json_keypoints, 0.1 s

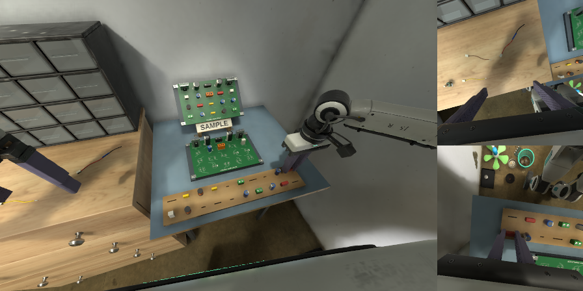R 394 -306 879, 0 0 -100, -12 99 0, 25. L 330 350 1036, 0 0 -100, 0 -100 0, 128. Base. Head -8 49. Camera 147 -11 1331, 65 -9 -75, -14 -99 0
{"right": {"points": [394.1, -306.0, 998.5, 397.1, -328.0, 878.5, 391.6, -283.6, 878.6]}, "left": {"points": [329.8, 349.9, 1156.4, 329.7, 276.1, 1036.2, 330.2, 424.1, 1036.5]}, "base": [0.0, 0.0, 0.000], "head": [-0.140, 0.854]}

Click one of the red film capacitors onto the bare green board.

{"right": {"points": [395.2, -305.2, 1010.5, 396.7, -314.9, 890.5, 394.2, -295.0, 890.6]}}
